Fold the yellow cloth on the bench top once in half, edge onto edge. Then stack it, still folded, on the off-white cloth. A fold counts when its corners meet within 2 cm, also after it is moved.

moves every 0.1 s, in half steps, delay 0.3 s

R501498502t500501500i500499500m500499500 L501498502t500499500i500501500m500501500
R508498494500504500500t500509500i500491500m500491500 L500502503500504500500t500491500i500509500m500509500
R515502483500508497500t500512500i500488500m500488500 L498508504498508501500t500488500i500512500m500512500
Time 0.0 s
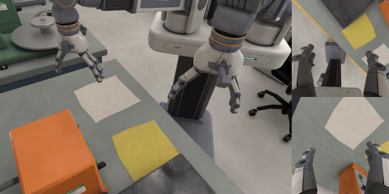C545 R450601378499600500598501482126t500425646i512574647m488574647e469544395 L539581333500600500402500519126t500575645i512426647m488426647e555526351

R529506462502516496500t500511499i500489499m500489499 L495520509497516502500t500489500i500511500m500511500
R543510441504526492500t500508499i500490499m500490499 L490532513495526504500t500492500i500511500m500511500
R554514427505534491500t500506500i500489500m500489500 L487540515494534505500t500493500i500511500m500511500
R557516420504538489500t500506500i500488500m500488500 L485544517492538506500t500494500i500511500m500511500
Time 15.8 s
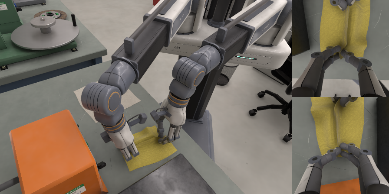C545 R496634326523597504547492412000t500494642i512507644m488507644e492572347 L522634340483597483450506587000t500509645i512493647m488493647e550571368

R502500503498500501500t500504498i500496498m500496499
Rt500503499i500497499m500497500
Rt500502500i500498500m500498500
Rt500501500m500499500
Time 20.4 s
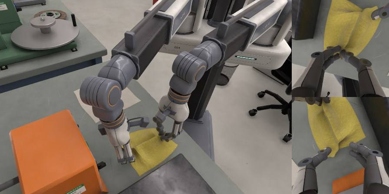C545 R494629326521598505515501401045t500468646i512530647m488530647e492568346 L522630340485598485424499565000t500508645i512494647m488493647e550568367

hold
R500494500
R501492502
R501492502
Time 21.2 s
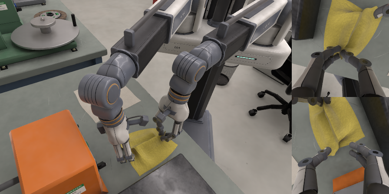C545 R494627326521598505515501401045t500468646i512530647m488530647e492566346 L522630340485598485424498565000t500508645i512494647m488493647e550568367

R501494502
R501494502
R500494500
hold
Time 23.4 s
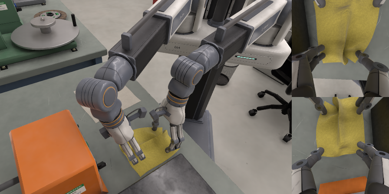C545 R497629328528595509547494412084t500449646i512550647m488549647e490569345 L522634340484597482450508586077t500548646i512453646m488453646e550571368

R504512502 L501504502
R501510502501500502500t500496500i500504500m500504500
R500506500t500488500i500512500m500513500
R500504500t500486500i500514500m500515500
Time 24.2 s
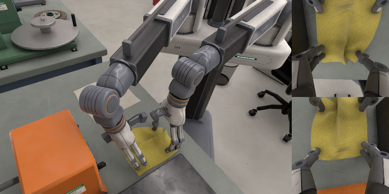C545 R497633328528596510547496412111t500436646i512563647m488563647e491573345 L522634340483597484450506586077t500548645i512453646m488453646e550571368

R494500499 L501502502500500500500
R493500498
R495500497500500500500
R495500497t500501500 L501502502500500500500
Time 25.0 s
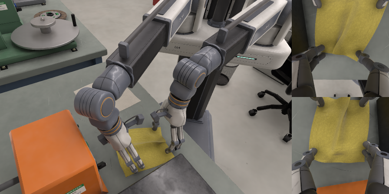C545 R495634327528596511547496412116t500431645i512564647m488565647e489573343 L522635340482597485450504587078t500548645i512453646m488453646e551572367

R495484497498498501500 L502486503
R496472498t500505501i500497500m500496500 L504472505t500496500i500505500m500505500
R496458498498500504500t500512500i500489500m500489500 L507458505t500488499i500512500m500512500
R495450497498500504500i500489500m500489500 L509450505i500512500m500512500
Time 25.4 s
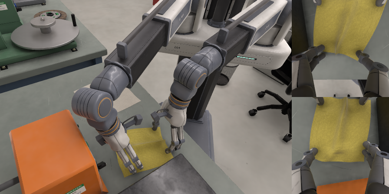C545 R494633326527596511547496412115t500433645i512564647m488565647e488572342 L522634340482597486450504587079t500549646i512453646m488453646e551571367

R492446493498500504500t500509500i500489500m500489500 L512444506499500498500t500491499i500510500m500510500
R490448490495500504500t500505500i500489500m500489500 L515444509t500496500i500505500m500505500
R489448489495500504500t500504500i500489500m500489500 L516444510499500498500t500496500i500503500m500503500
R490452490494500502500t500506500i500489500m500489500 L517448509497500500500i500502500m500502500
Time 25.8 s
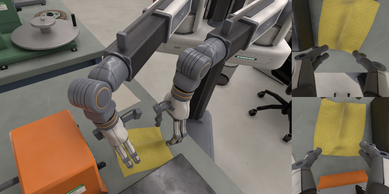C545 R492624325525596509548496412092t500445646i512553647m488554647e488564342 L524625341482597485450504587056t500538645i512465646m488465646e552564368

R493462491t500508500i500489500m500488500 L513460507t500491499i500507499m500507499
R495474494497502502500t500509500i500489500m500488500 L509472505t500498500i500502500m500502500
R498486497t500509500i500495500m500495500 Li500499500m500499500
Rt500508500i500496500m500496500
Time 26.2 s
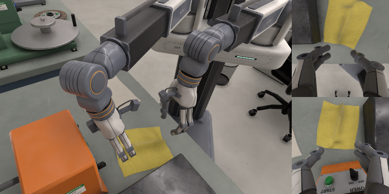C545 R490615322523597506548494412072t500451646i512540647m488540647e486557342 L527615343483597484451506587047t500533645i512469646m488469646e555556370

Rt500510500 L501498502
Rt500510498i500489498m500489498
Rt500503500i500499500m500498500
R501500504t500501500i500501500m500501500 L500502500t500492500i500508500m500508500
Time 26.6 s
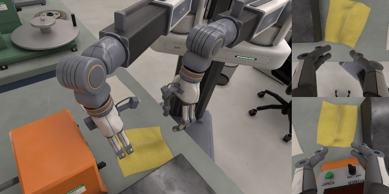C545 R489613322523597505547494412052t500464646i512533647m488533647e487555341 L527613343483597484451506587047t500532645i512468646m488468646e555554370

R502508506500504500500 L496508498499502498500t500497500i500502500m500502500
R503520510500508500500 L491518492499508498500t500487497i500510498m500510498
R503532513499514498500 L485530487499514498500t500496500i500505500m500504500
R504542518499516498500 L481540482500518500500t500497501m500504501
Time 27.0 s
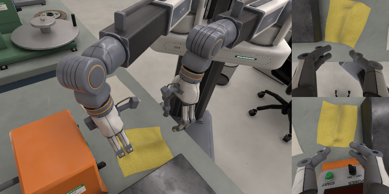C545 R489615322523597505545494411048t500466645i512532647m488531647e487556342 L526615342483597484451506587039t500528645i512472646m488472646e555555370

R503546520500518500500 L478546482500518500500t500500501i500503501m500503501
R503546520500518500500 L479544483498518501500t500492498i500505499m500506499
R502542516498516501500 L483542485498516501500t500481493i500514496m500514496
R501534512498512501500 L488536491498510501500t500497500i500502500m500503500
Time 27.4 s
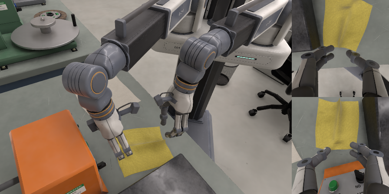C545 R490624326524597502535494407048t500467645i512532647m488532647e487563346 L522624339482597486462507592028t500523645i512478646m488478646e551561366

R503526508 L493530495500506500500t500507503i500497502m500496502
R502520503500502500500 L497526500m500493502
R501516502 L500522500m500496501
R501512502 L501516502
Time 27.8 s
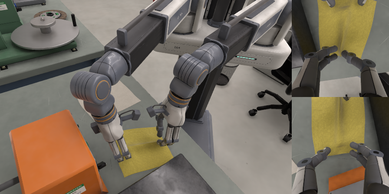C545 R490630327524597500528493404048t500467645i512532647m488532647e487569350 L520630337481597486468507595016t500516644i512483646m488483646e549568363

R501508502 L501512502i500499500
R501504502 L501506502
L503502500
hold
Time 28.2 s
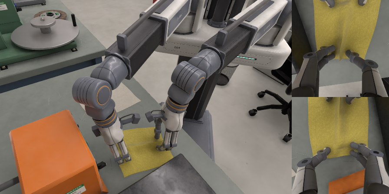C545 R490633327524597500528493404048t500467645i512532647m488532647e487572350 L520634337481597487469507595025t500522646i512480647m488479647e549572363

hold
Rt500508500i500492500m500492500
Rt500511500i500488500m500488500 Lt500502500
Rt500511500i500488500m500488500
Rt500511500i500488500m500488500
Rt500511500i500488500m500488500 Lt500502501
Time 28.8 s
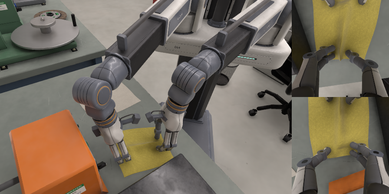C545 R490633328523597500528494404042t500470645i512528647m488528647e487572350 L520635337480597487469507595025t500521645i512479647m488479647e549572362

Rt500510500i500495500m500495500
Rt500504500i500495499m500496500
Ri500498500m500500501 L501502502
Rt500510496i500490497m500492498
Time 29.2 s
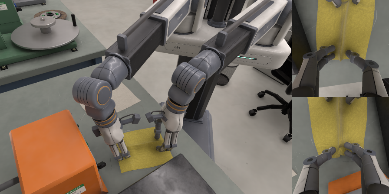C545 R490633327523597500528493404014t500484645i512514647m488514646e487572350 L520635337480597487469507595025t500522645i512479647m488479647e549572362

Rt500519490i500484493m500485494 Lt500502501
Rt500521489i500482492m500482493
Rt500513494i500488495m500489496
Rt500510495i500491496m500492497
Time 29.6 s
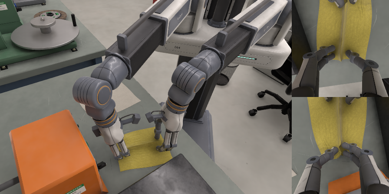C545 R490634327523597499528493404001t500491644i512508645m488510645e487572350 L520635337480597487469507595025t500522645i512479647m488479647e549572362

Rt500508497i500493497m500494498
Rt500506498i500494498m500496499
R501500502499500498500t500504499i500496499m500497500 Lt500503502
Rt500503499i500496499m500498500 Lt500493501i500506500m500509500
R501500502t500501499i500497499m500499500 Lt500490500m500510500
Rt500500501i500498500m500501501 Lt500494500i500506500m500506500
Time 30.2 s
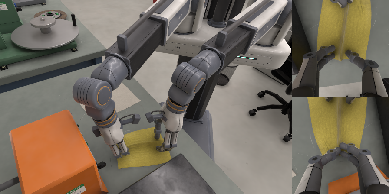C545 R490634327524597500528493404000t500493643i512506645m488506644e487572350 L520635337480597487469507595025t500521645i512479647m488479647e549572362

Rt500499501i500499500 L502502499t500495500i500506500m500505500
R501498502t500499501m500502501 L501500502t500495498i500504498m500504498
Lt500485493i500511495m500512495
R501498502498500501500i500500501 L501498502t500479489i500516493m500518493
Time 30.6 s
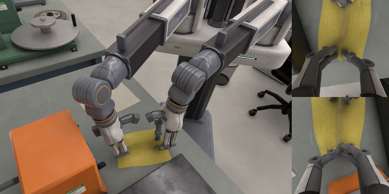C545 R490634327524597499528492404000t500492644i512506646m488506645e487572350 L520635337481597487469507595011t500514646i512485647m488487647e549572362

Rt500499500m500502501 Lt500487494i500510496m500511496
Lt500495498i500503499m500505498
Rt500499501 L501496502t500499500i500500501m500501500
Rm500502501 Lt500500501i500499501
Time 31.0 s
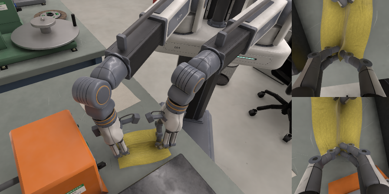C545 R490634327524597498528492404000t500492644i512506646m488507645e487572351 L520635337481597487469507595000t500506643i512492644m488493645e549572363

Lt500501501i500499501m500500501
R501498502
Rm500501501
Lm500501500
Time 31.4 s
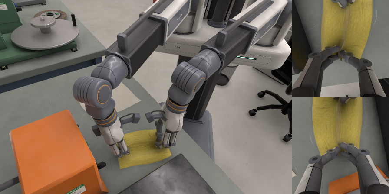C545 R490633327524597498528492404000t500491645i512506647m488507645e487572351 L520634337481597487469507595000t500507644i512491645m488492646e549572363

hold
R503498500 Lt500501501
R503496500t500495501i500505500m500506501 Li500499501
R501492502500500497500t500486501i500515500m500514501 Lm500499500
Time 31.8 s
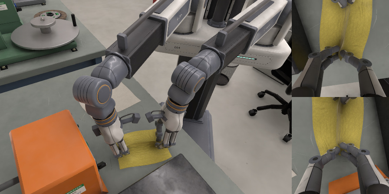C545 R490633327524597498528492404000t500491645i512506647m488507646e487572351 L520634337481597487469507595000t500508644i512491646m488492646e549571363

R501486502t500481500i500520500m500519501 Lm500499500
R501482502i500517500m500515500
R504480502500500497500
R505482503
R507486502500502497500
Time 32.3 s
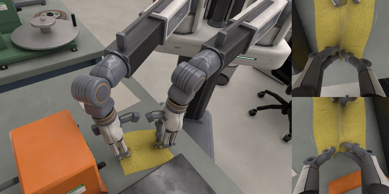C545 R490631327525597499528491404033t500474646i512523647m488524647e487570351 L520634337481597487469507595001t500509645i512490647m488491646e549571363

R508490504
R511490504502500496500
R511490504
R511490504502500496500
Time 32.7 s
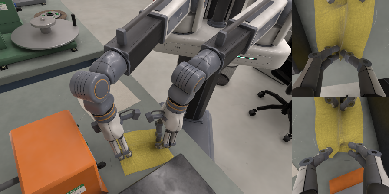C545 R491629328527596499527491404040t500471645i512528647m488528647e487569351 L520634337481597487469507595001t500509645i512490647m488491646e549571363

R511490504
R509492505500500497500
R508492504
R507494502502500499500
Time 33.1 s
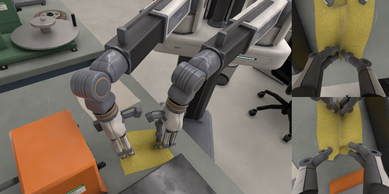C545 R493628328529596500527492404040t500471645i512528647m488528647e487568351 L520634337481597487469507595001t500509645i512490647m488491646e549572363

R507494502502500499500
hold
hold
hold
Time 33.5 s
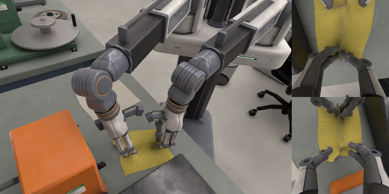C545 R494627329530595501527492404040t500471645i512528647m488528647e488567351 L520634337481597487469507595001t500509645i512490647m488491646e549572363

R501502502499500498500t500502500i500498500m500498500
R503508500499500496500t500507499i500494499m500494499
R504516499501500494500t500503499i500497499m500498499
R507522499499500493500t500508498i500493499m500493499
R506524501t500498501i500501501m500501501
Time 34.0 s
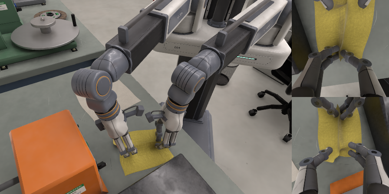C545 R495628329532595500527491404036t500473645i512526647m488526646e487568351 L520634337481597487469507595001t500509645i512490647m488491646e549572363

R503520500499502496500i500502501m500502501
R501514502
R501510502
hold
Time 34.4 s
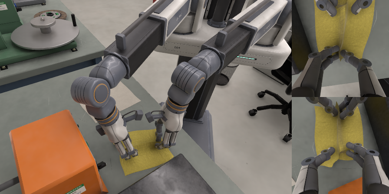C545 R496632328535594500526490404031t500475645i512524647m488524646e486573351 L520634337481597487469507595001t500509645i512490647m488491646e549572363

hold
Rt500497501
hold
hold
Rt500507501i500491500m500492500
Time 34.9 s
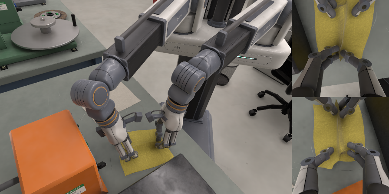C545 R496633328536593500526491404033t500475645i512525647m488525647e486574350 L520634337481597487469507595001t500509645i512490647m488491646e549572363

Rt500511501i500487500m500488500
Rt500512500i500487500m500488500
Rt500506498i500495498m500495499
Rt500517492i500486494m500484495
Rt500525486i500480490m500477490
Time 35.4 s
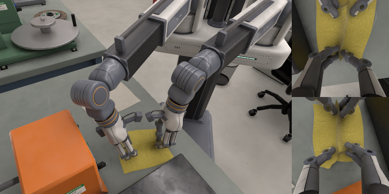C545 R496633328536593500526490404015t500484646i512515647m488518647e486574350 L520634337481597487469507595001t500509645i512490647m488491646e549572363

Rt500524487i500480491m500478491
Rt500520489i500483492m500483492
R500500503500500500500t500518490i500484493m500484493
R500500503497500500500t500517491m500484494
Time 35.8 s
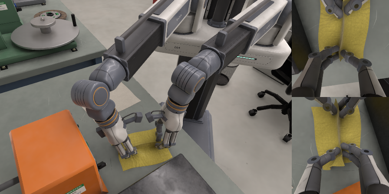C545 R496634328536593500526490404000t500492642i512509645m488510644e486574351 L520634337481597487469507595001t500509645i512490647m488491646e549572363

Rt500516491i500485493m500485494
Rt500516492i500486494m500486494
R501498502t500515492m500487494
Rt500514493i500487495m500487495
Ri500488495m500488495
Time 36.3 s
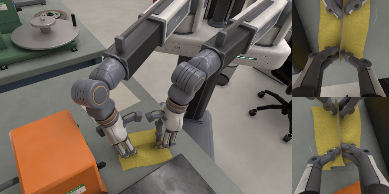C545 R496634328536593498526488404000t500492643i512509645m488510645e485574352 L520634337481597487469507595001t500509645i512490647m488491646e549572363

R501496502t500513494
Ri500489495m500489496
R501496502t500510496i500491497m500491497
R501496502t500504499i500495499m500495499
Rt500502499i500497499m500497499
Rt500502499i500497499
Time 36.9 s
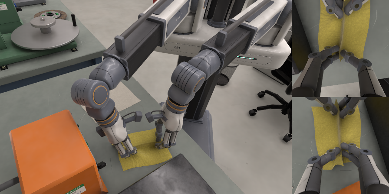C545 R496633328536593499526489404000t500492643i512508646m488509645e485574352 L520634337481597487469507595001t500509645i512490647m488491646e549572363

Rt500501500m500498500
Ri500498500m500499500
Rt500501500i500499500
R501498502500502500500 Lt500499500i500501500m500501500
R501496502500504500500 L501498502500496500500t500497499i500502499m500503499
R501496502501506502500 L501496502501490502500i500503499
R501496502505510503500 L501496502502484503500
R501496502508516504500 L503494500505478503500
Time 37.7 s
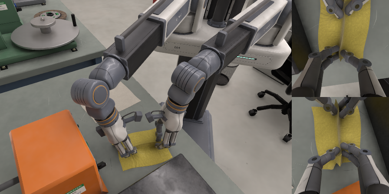C545 R496633328536593498524489404001t500491644i512508646m488509646e485574352 L520634337481597486467507594000t500508645i512490646m488492646e549572363

R500494500509520505500 L504494502507474505500
R500494500511520507500 L504494502507472505500
R503490500509518508500 L504492502507472502500
R501486502508516507500 L503486500506476501500
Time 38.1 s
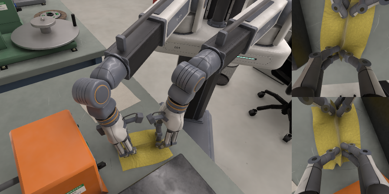C545 R495633328534594499515494401001t500491644i512508646m488509646e487573351 L520634337481597487455503589000t500507645i512492646m488492646e549571362

R501474502505512503500 L501474502504482502500
R500464503 L501464504503490500500
R499456506501502502500 L501456507
R497452515 L498452514
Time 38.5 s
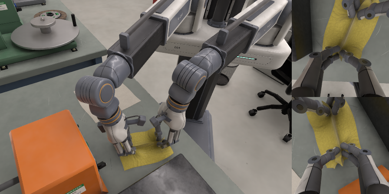C545 R495630328530595501504500400001t500491644i512508646m488509646e489570350 L520632337481597488440499580000t500507645i512492646m488492646e549569362

R492454529 L492454529
R488456543 L489456544
R486458554 L485458555
R483458559 L483460559
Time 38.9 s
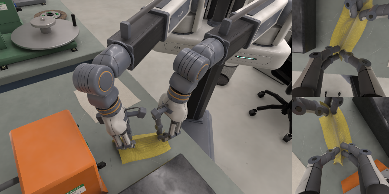C545 R494622331529596501503500400001t500491644i512508646m488509646e488563353 L519623339482598488439498579000t500507645i512492646m488492646e548562364

R483462559 L483462559
R485466555 L485466555t500498499
R491474543 L489472544
R492480529 L493480531
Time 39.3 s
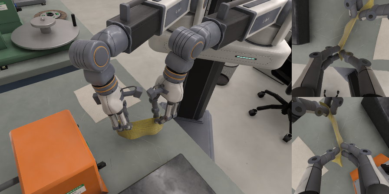C545 R491614342529596501503500400001t500491644i512508646m488509646e486556363 L516615351482598488439498579000t500507645i512492646m488492646e546556374

R497488515 L498490514
L499496506
hold
hold
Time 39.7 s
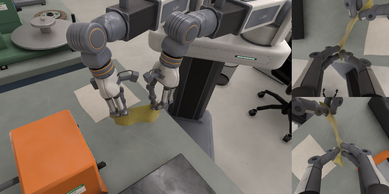C545 R489610349529596501503500400001t500491644i512508646m488509646e485553369 L514611357482598488439499579000t500507645i512492646m488492646e545552380

hold
hold
hold
hold
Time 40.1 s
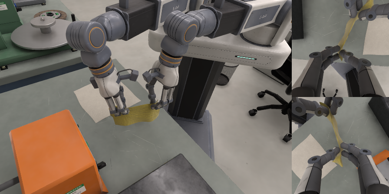C545 R489610349529596501503500400001t500491644i512508646m488509646e485553369 L514611357482598488439498579000t500507645i512492646m488492646e545552380

hold
hold
hold
hold
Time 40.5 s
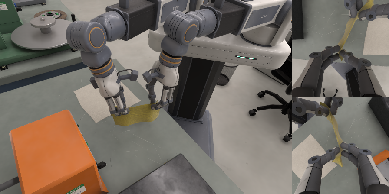C545 R489610349529596501503500400001t500491644i512508646m488509646e485553369 L514611357482598488439498579000t500507645i512492646m488492646e545553380

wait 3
R503506498501500502500 L503506498501500502500
R504516492504500502500 L504516492505500503500
R508530481510498503500 L508530481510500503500
R509538473514498505500 L509538473514502505500
R512540463514498505500 L514540463514502505500
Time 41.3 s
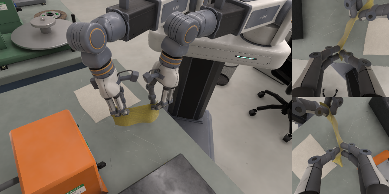C545 R489612348529596503503502400001t500491644i512508646m488509646e485555368 L514613356481598490439497579000t500507645i512492646m488492646e545554378

R514536459514498505500 L516538459514502505500
R515532458512498506500 L517534456511502504500
R515532458511498504500 L515534458511502504500
R515530458510498503500 L514530459510502503500
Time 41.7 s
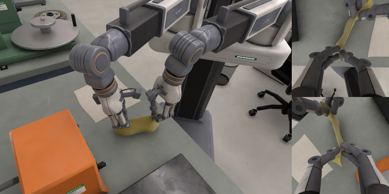C545 R491620341526596512504511401001t500491644i512508646m488509646e487561356 L516621350478598499440487579000t500507645i512492646m488492646e548560367

R513530462507498502500 L513528462510500503500
R511524466504500502500 L514524466
R511518471 L512518470
R508512481501500502500 L508512481500500500500
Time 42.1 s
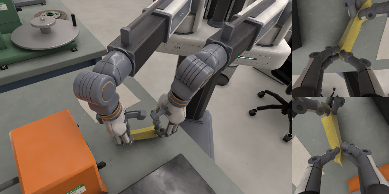C545 R494628332523595520506519402001t500491644i512508646m488509646e490567344 L519629340476597507441479578000t500507645i512492646m488492646e550566356

R506506488 L506506488
hold
hold
hold
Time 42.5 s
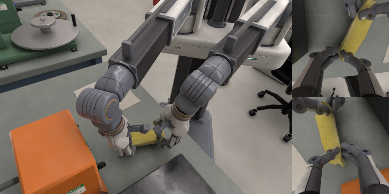C545 R495630328523595521505520402001t500491644i512508646m488509646e491570338 L520631336476597508441479578000t500507645i512492646m488492646e551569351

hold
L501498502
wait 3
R499488506499500498500 L499488506
R499476511496500498500 L499478511497500500500
R495460519493502498500 L496460518494500499500
